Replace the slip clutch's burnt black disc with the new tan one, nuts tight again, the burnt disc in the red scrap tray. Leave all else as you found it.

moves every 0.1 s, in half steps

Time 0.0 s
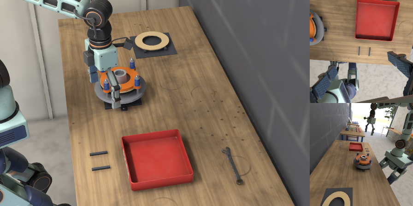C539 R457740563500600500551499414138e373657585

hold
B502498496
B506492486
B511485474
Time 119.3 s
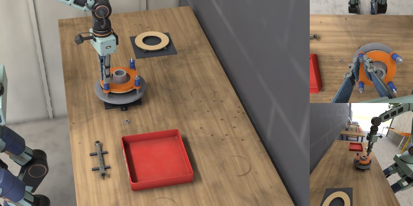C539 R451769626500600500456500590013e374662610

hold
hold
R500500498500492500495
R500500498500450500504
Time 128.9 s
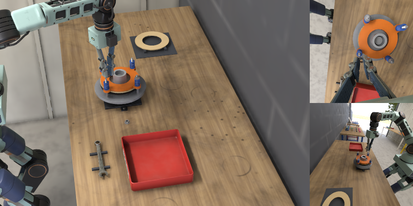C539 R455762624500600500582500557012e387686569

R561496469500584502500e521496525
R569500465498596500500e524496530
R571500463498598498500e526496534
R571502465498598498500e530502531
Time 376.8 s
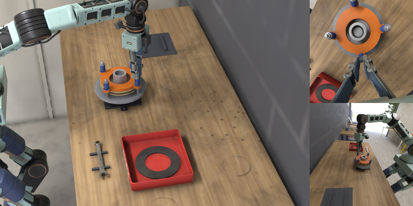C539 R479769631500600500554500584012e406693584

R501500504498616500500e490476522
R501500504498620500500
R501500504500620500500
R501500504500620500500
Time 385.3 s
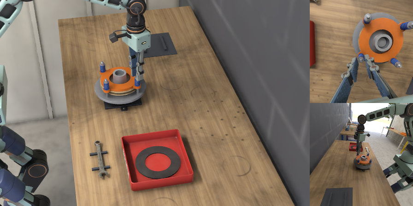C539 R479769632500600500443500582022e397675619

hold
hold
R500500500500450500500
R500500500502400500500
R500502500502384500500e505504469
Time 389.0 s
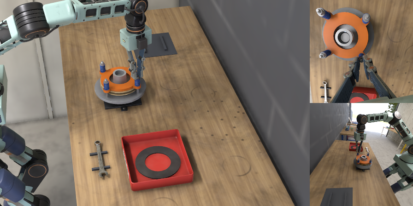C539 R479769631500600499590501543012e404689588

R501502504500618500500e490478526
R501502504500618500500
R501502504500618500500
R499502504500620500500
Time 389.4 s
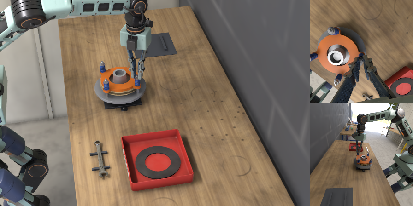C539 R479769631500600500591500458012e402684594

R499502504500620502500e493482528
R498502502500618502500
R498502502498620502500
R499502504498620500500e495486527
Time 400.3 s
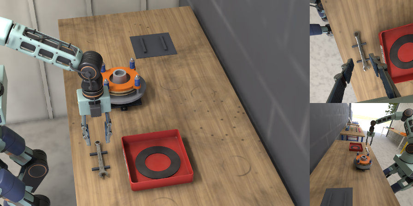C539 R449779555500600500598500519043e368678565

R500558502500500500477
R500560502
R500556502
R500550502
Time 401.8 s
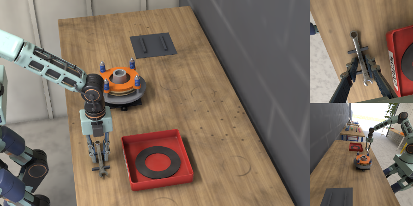C539 R449799556500600500598500519026e374686560

R500510500
R500510500
R500500500
hold
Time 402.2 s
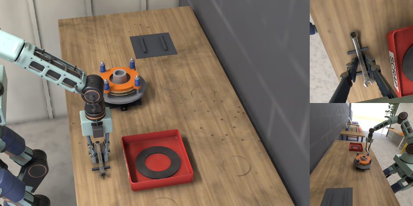C539 R449800556500600500598500519026e374686560

hold
hold
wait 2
R500498498500500500474
R500496498
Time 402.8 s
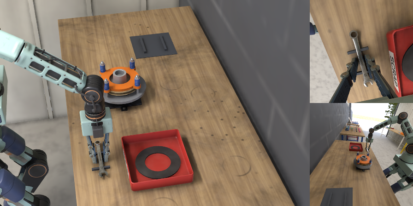C539 R449799555500600500598500519020e374686560

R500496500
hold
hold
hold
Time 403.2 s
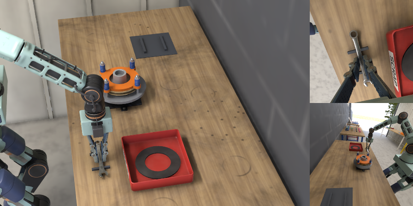C539 R449799556500600500598500519012e374686560

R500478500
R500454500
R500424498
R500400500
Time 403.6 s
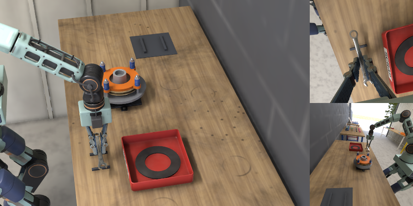C539 R449787555500600500598500519014e371681563

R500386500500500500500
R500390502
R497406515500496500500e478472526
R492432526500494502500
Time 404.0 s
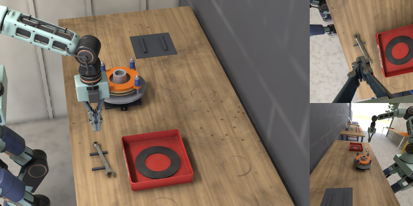C539 R449764558501600499598499521000e365673570

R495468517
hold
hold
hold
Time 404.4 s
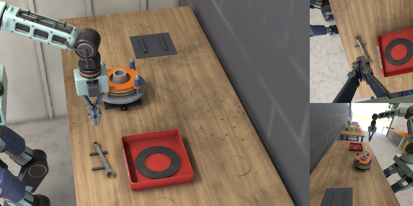C539 R448762559500600500598500522000e364672572

R500500502500500500540
R499508504500498500540
R497518509500494500540
R497530515500488500540
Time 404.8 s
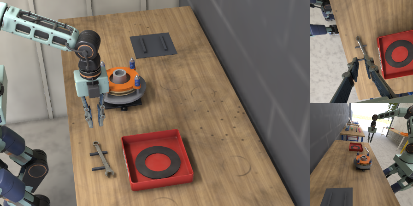C539 R448765560500600500597500525026e364672572

R498540521500484500540
R496546523500484500527
R496544521500484500500
R497532517500488500500
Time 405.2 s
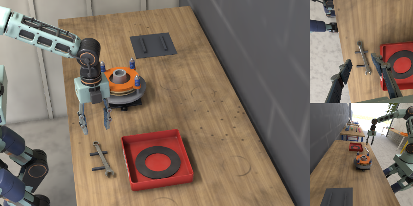C539 R447774565499600500593501537060e366674570

R498522513500492500500
hold
hold
R500500500
hold
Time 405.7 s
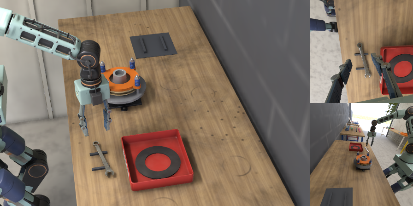C539 R447776566499600499592501539060e366674570

R500502500500498500496
R499510504
R496520511502500500485
R491536520
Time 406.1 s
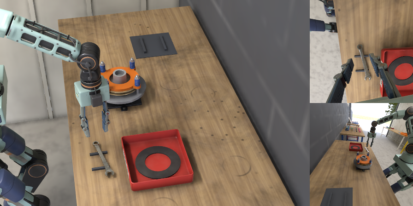C539 R446779568499600500592500539046e367675569

R488548526500502500486
R488552526
R489548520
R492542514
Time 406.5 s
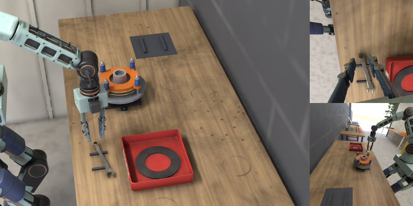C539 R444791573499600500592501539036e369676569

R495538507e510514486
R499534504
R500530502
R500522502
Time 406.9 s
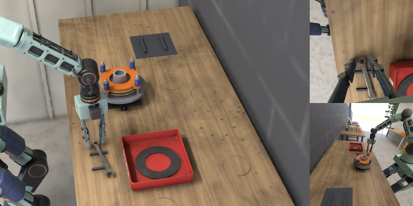C539 R444798574499600500592501539036e372679567

R500514498
R500508498
hold
hold
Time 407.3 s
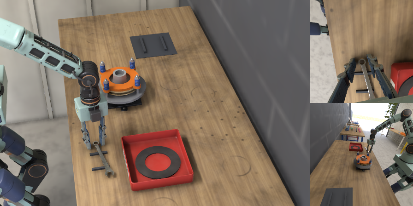C539 R444799573499600500592501539036e373680566

R500498500500500498481
hold
R500500500500500500500
hold
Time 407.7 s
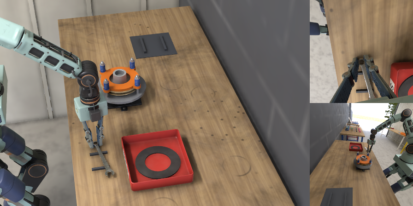C539 R444799573500600500592500539019e372679566

hold
hold
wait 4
R500500500500500500493
hold
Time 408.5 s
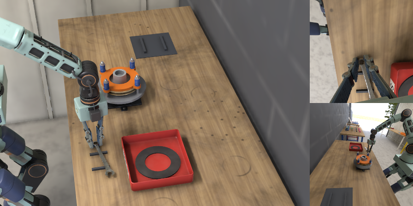C539 R444799573500600500592500539018e372679566

hold
hold
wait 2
R500496500
R500490498
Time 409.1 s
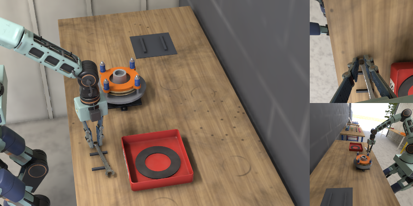C539 R444799573500600500592500539018e372679566

R501476496
R503462495
R505450491
R506446487
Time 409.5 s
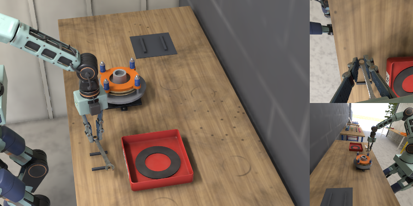C539 R444790572500600500592500539018e369677568

R507444481
R510446478
R512450476
R513452471
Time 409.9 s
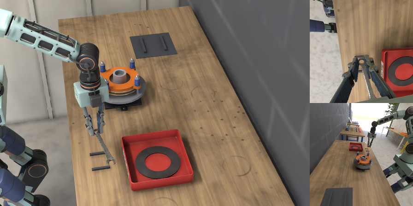C539 R447778567500600500592500539018e366674570

R514454467
R514458463
R515460461
R519464458e505514485
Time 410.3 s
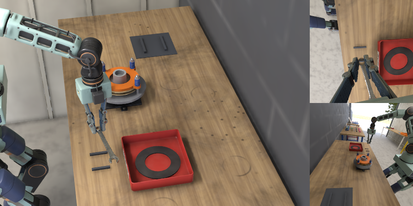C539 R450768559500600500592500539018e366675569

R521468456
R520472454
R520474454
R518476454
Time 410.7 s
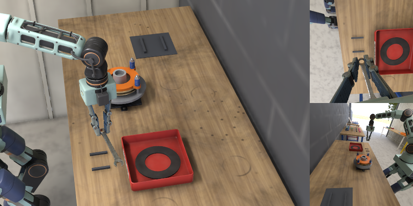C539 R454762549500600501592500539018e369679565

R515474461
R511472472
R507474484
R503482493
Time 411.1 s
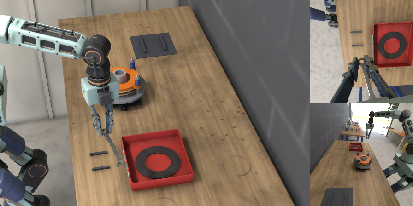C539 R456757543500600500592500539018e372681564

R502490500
R500496502
hold
hold
hold
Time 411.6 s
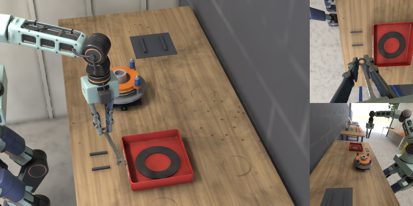C539 R456756543500600500592500539018e372681564

R499500506502500500500
R495502515506502501500
R491504530513504504500
R487506543517506505500
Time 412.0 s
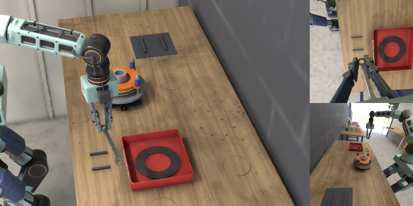C539 R455757548499600507593499537018e371681564

R485508551521506504500
R482510556525506506500
R482510556525506506500
R483510556526506508500e493514481
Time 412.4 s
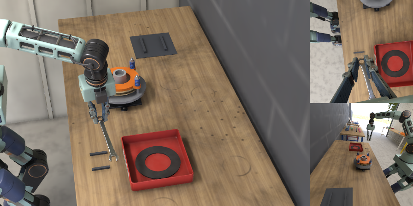C539 R451759560495597525595496532018e370682562

R482508556524506508500e495516481
R482508558524506508500
R484508558526506508500
R483508556526506508500
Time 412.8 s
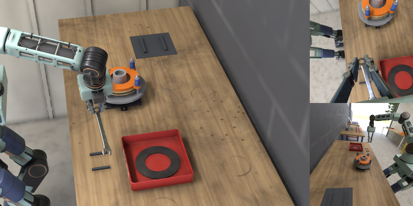C539 R448761573491590543596497527018e369685558

R483508556524506508500
R483508556524506508500
R483508556524506508500
R483508554524506508500
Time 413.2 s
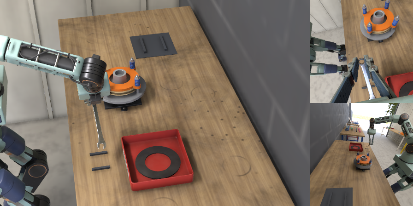C539 R444763585488580559598498522018e368688555

R485508551524506508500
R486510545522504508500
R491516528513502506500
R494520513
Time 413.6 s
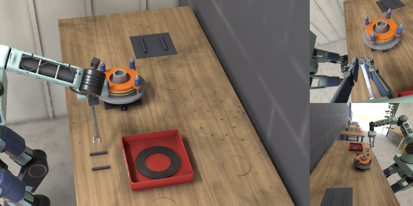C539 R442766594486571569598500519018e367692552

R499524504
R500524500500500500500
R500524498
R500520498
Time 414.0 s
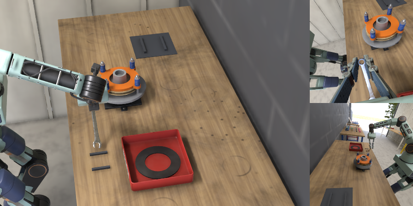C539 R441771594486571569598500519018e368694550

R500514500
R500508500
R500504498
hold
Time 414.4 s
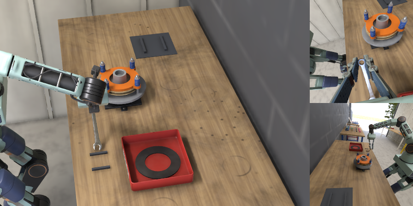C539 R441773594486571569598500519018e368695550

hold
hold
R502500498
R503500493
R503500491
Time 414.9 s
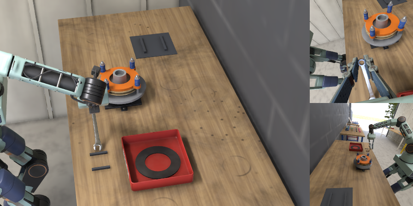C539 R442773593487571569598500519018e369695550

R500500490
R500500490
R502500489
R503500491
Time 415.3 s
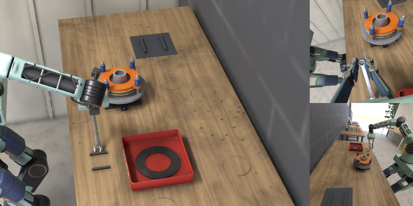C539 R442773591486571569598500519018e369696549

hold
hold
R500500500
hold
R502500498
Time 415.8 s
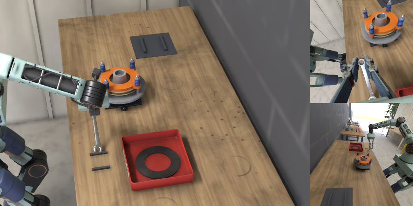C539 R442773590486571569598500519018e369696549

R501502496
R501504492
R500500500
hold
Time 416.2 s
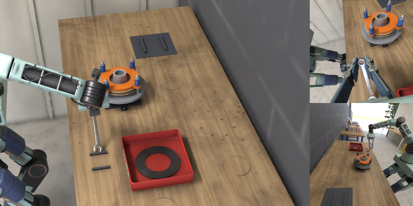C539 R442773590486571569598500519018e369696549

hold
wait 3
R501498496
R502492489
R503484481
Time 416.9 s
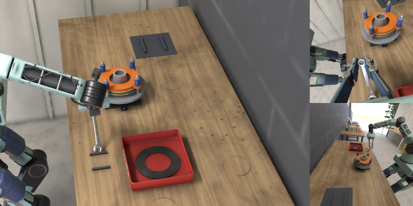C539 R442772589486571570598500519018e369696549

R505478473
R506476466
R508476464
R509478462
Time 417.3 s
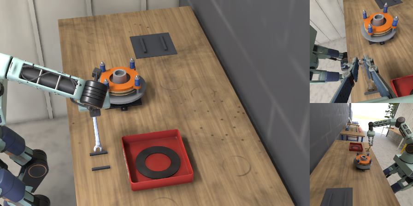C539 R444766581487571569598500519018e370696549

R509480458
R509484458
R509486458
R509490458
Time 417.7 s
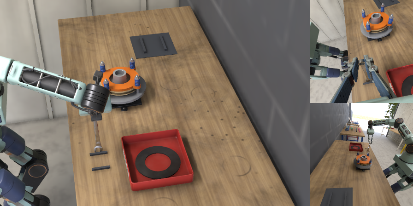C539 R446762572486571569598500519018e372699549

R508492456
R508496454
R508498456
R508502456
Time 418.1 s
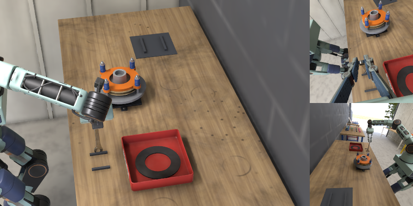C539 R448761562486571569598500519018e376704548

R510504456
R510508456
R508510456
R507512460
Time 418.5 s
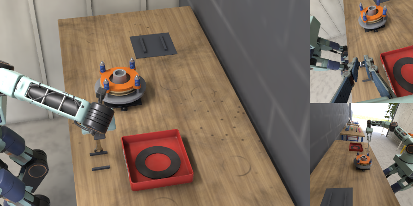C539 R450763552487571570598500519018e382711547

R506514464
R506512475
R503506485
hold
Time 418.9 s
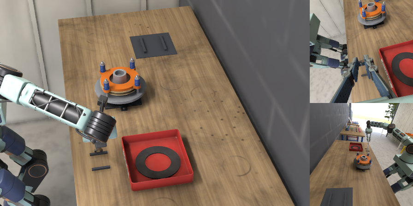C539 R450765547487571570598500519018e387717548

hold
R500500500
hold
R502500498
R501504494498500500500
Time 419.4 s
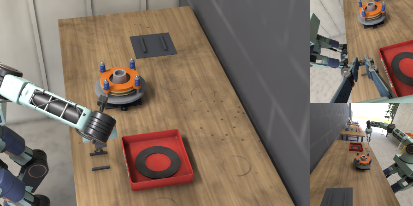C539 R451765547487571569598500519018e388717548

R502508487494500499500
R504516477489500498500
R507522468485500497500
R510530464479500496500
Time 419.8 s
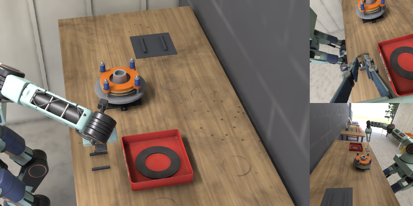C539 R451768542488576564598500519018e389718548

R508536464473500495500
R506540466468500493500
R505544469464500492500
R504546477462500493500
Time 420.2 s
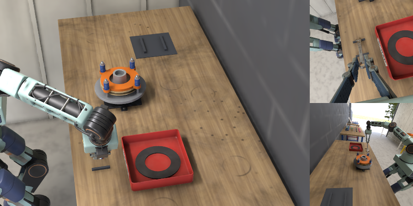C539 R453778535491589546598500519018e385711549

R501548486462500493500e456446504
R501548496460500491500
R499546506464500490500
R497542515468500493500
